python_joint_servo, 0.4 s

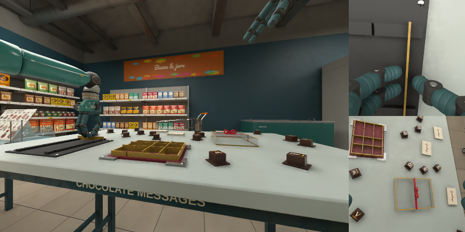R joints 141 59 -66 61 122 -91 32, 595 -89 370, 21 58 -79, 93 13 34, 126, tips 0 -75 146, 12 74 147, -12 74 147. L joints 94 93 -65 69 -81 91 8, 529 554 32, 0 1 -100, 99 14 0, 12, tips 0 15 145, 12 -14 146, -12 -14 146. Torso joints 365. Base. Head 20 0. Camera 177 31 109, 94 35 0, 35 -94 0
right.servo_j([2.469, 1.036, -1.159, 1.069, 2.122, -1.581, 0.562])
right.gripper.move(0.126)
right.move_thumb(0.000, -0.075, 0.146)
right.move_index(0.012, 0.074, 0.147)
right.move_middle(-0.012, 0.074, 0.147)
left.servo_j([1.644, 1.628, -1.126, 1.207, -1.422, 1.592, 0.144])
left.gripper.move(0.012)
left.move_thumb(0.000, 0.015, 0.145)
left.move_index(0.012, -0.014, 0.146)
left.move_middle(-0.012, -0.014, 0.146)
torso.move(0.365)
base.move(0.000, 0.000, 0.000)
head.move(0.354, -0.001)

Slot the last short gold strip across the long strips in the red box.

left.servo_j([1.627, 1.626, -1.129, 1.211, -1.418, 1.573, 0.145])
left.gripper.move(0.005)
left.move_thumb(0.000, 0.013, 0.145)
left.move_index(0.012, -0.012, 0.146)
left.move_middle(-0.012, -0.012, 0.146)
